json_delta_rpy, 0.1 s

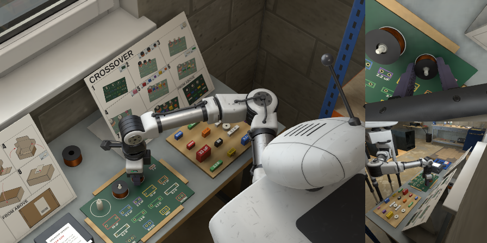R 679 88 792, 0 0 -100, 81 -59 0, 37. Base. Camera -130 546 2180, 50 -39 -77, -61 -79 0

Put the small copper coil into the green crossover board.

{"arm": {"position": {"x": 0.1, "y": 0.2, "z": -0.5}, "grip": 0.43}}
